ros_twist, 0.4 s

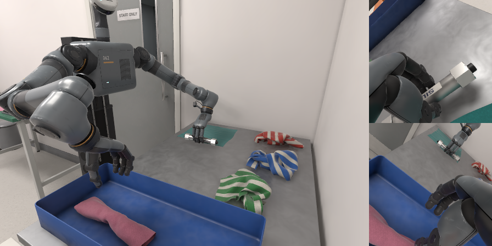R 520 -444 955, 0 0 -100, -2 100 0, 50, tips 17 14 124, 27 80 125, 6 80 125, -16 80 121. L 513 144 836, 0 5 -100, 0 100 5, 17, tips 17 -33 122, 25 -66 124, 6 -67 124, -14 -68 121. Base. Camera 920 -754 1260, -45 83 -32, 88 48 0

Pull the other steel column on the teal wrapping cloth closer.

right_twist: {linear: {x: 0.000, y: 0.000, z: 0.000}, angular: {x: 0.00, y: 0.00, z: 0.00}}
right_gripper: {position: 0.050}
right_thumb: {thumb_x: 0.000, thumb_y: 0.000, thumb_z: 0.000}
right_index: {index_x: 0.000, index_y: 0.000, index_z: 0.000}
right_middle: {middle_x: 0.000, middle_y: 0.000, middle_z: 0.000}
right_ring: {ring_x: 0.000, ring_y: 0.000, ring_z: 0.000}
left_twist: {linear: {x: -0.008, y: 0.059, z: 0.018}, angular: {x: 0.18, y: -0.01, z: 0.00}}
left_gripper: {position: 0.002}
left_thumb: {thumb_x: 0.000, thumb_y: 0.000, thumb_z: 0.000}
left_index: {index_x: 0.000, index_y: 0.000, index_z: 0.000}
left_middle: {middle_x: 0.000, middle_y: 0.000, middle_z: 0.000}
left_ring: {ring_x: 0.000, ring_y: 0.000, ring_z: 0.000}
cmd_vel: {linear: {x: 0.000, y: 0.000}, angular: {z: 0.000}}
